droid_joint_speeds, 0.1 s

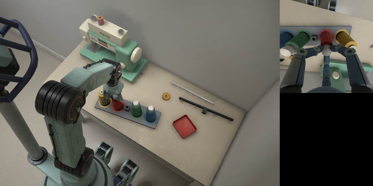R joints -12 -3 128 -2 43 -60, 312 74 140, 0 2 -100, 29 96 2, 18, tips 0 -17 145, 16 9 145, -13 9 145. Torso joints 143. Base. Camera -53 -358 1230, 36 28 -89, 56 -83 -3

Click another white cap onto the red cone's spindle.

[0.00, -0.09, -0.03, 0.00, 0.11, -0.01, 0.98, 0.000, 0.000, 0.000, 0.000, 0.000, 0.000, 0.000, 0.000, 0.000, 0.001, 0.000, 0.000, 0.00]
